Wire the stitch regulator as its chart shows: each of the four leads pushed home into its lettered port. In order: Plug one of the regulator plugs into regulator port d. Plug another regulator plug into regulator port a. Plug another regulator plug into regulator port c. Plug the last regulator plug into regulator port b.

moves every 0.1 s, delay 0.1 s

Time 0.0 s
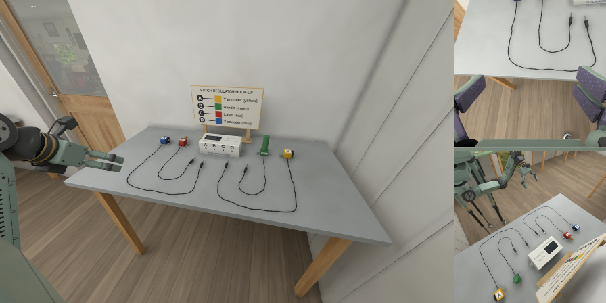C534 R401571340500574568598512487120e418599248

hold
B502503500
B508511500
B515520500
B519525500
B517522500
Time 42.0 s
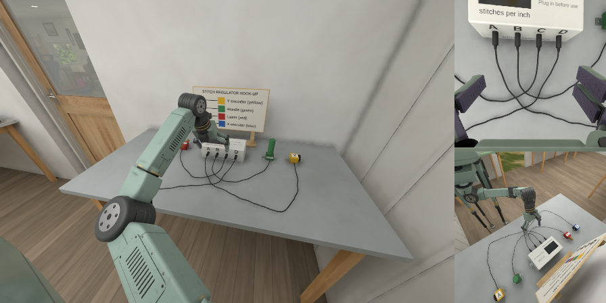C534 R483592394521590538597486480120e439585301

done
